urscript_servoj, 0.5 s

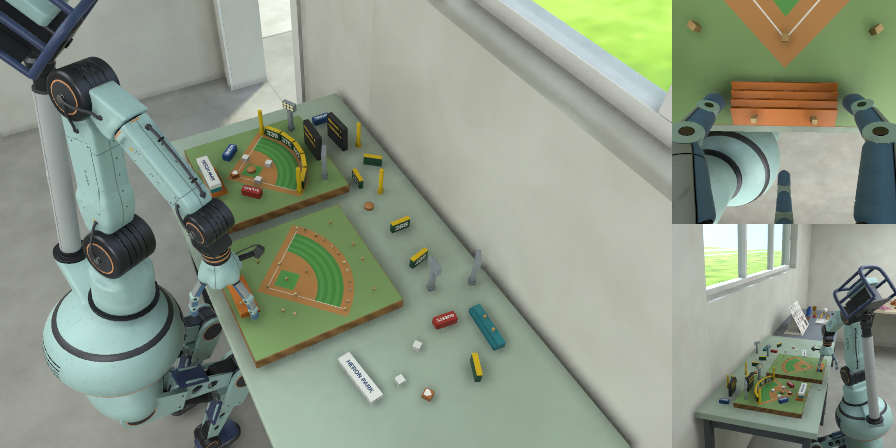R joints 69 -15 139 14 53 54, 99 -231 48, -1 1 -100, -65 -76 0, 139, tips 0 -79 146, 68 40 146, -64 37 148. Torso joints 109. Base. Camera -184 -1012 1154, 41 54 -74, 79 -61 -1
servoj([1.1991, -0.2552, 2.4197, 0.2481, 0.9220, 0.9392])
rq_move(6)
set_thumb([0.000, -0.079, 0.146])
set_index([0.068, 0.040, 0.146])
set_middle([-0.064, 0.037, 0.148])
set_torso([0.109])
set_base([0.000, 0.000, 0.0000])

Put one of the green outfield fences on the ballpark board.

servoj([1.1965, -0.2673, 2.4026, 0.2428, 0.9498, 0.9507])
rq_move(9)
set_thumb([0.000, -0.075, 0.147])
set_index([0.065, 0.038, 0.147])
set_middle([-0.065, 0.037, 0.147])
